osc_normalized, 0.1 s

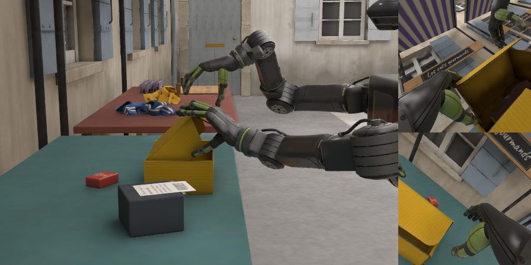R 562 -152 208, 36 4 -93, 93 9 37, 82, tips 15 -2 124, 21 95 126, 4 96 125, -13 96 122, -28 97 106. L 588 103 149, 86 -35 -37, -27 30 -91, 87, tips 15 4 125, 21 -99 125, 4 -98 125, -12 -99 121, -27 -96 107. Base. Camera 541 1395 390, 2 -98 -18, -100 -2 -1

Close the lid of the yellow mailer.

[0.011, 0.150, -0.003, -0.011, 0.159, -0.041, -0.72, 0.000, 0.000, 0.000, 0.000, 0.000, 0.000, 0.000, 0.000, 0.000, 0.000, 0.000, 0.000, 0.000, 0.000, 0.000, 0.001, 0.002, -0.001, 0.000, 0.000, 0.000, -0.79, 0.000, 0.000, 0.000, 0.000, 0.000, 0.000, 0.000, 0.000, 0.000, 0.000, 0.000, 0.000, 0.000, 0.000, 0.000, 0.000, 0.000, 0.000]
